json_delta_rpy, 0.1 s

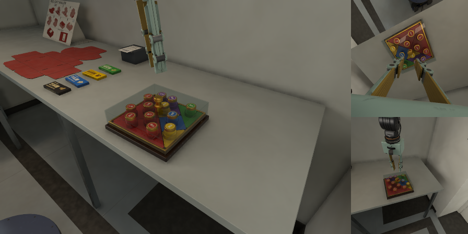R 608 -368 1044, 12 -8 -99, 52 86 0, 42. Base. Camera 203 -745 1236, 65 50 -57, 61 -79 1

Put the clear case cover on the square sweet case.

{"done": true}
